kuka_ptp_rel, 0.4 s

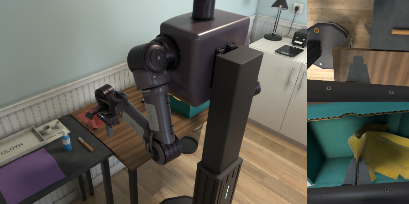R joints -19 15 32 103 -65 -55 40, 378 -407 876, 35 1 -94, -3 100 0, 3. L joints -25 4 -2 126 15 -102 -103, 318 242 932, -1 0 -100, 100 -2 -1, 0. Torso joints 871. Base. Camera -505 721 1720, 62 -56 -55, -67 -74 0

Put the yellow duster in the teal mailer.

R: PTP_REL {A1 5.96, A2 5.32, A3 -3.52, A4 -14.11, A5 2.96, A6 -0.79, A7 -4.13}
R: GRIP(0.0)
L: PTP_REL {A1 -0.09, A2 -0.03, A3 0.04, A4 0.08, A5 0.01, A6 0.04, A7 -0.05}
